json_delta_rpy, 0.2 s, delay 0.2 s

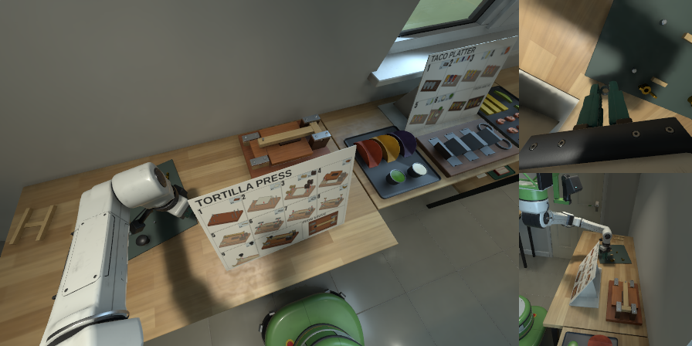R 711 365 64, 0 0 -100, 67 74 1, 14. Base. Head -17 63. Camera 502 177 618, 43 -13 -89, -29 -96 0

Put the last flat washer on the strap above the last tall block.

{"arm": {"position": {"x": 16.3, "y": -41.5, "z": 5.7}, "rotation": {"roll": -0.4, "pitch": 0.1, "yaw": -3.4}, "grip": 0.05}}
